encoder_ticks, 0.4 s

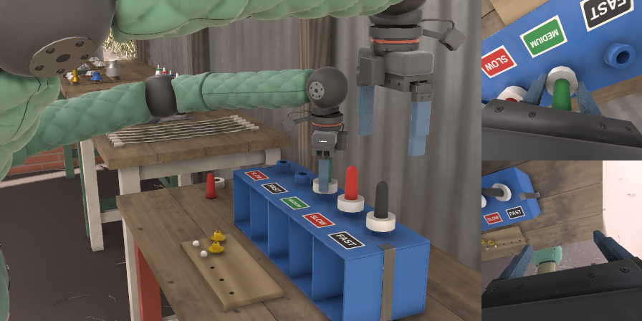R joints -23 132 32 96 128 -88 26, 721 -439 400, 0 0 -100, 0 -100 0, 110. L joints 97 20 -85 83 95 -97 -153, 850 -41 189, 0 0 -100, 60 80 0, 53. Torso joints 482. Base. Camera 237 -1101 611, 35 89 -29, 93 -37 -2
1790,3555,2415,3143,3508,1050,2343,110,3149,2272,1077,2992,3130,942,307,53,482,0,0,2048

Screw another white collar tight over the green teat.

1789,3555,2414,3142,3508,1049,2343,110,3143,2271,1086,2991,3125,935,165,68,481,0,0,2048
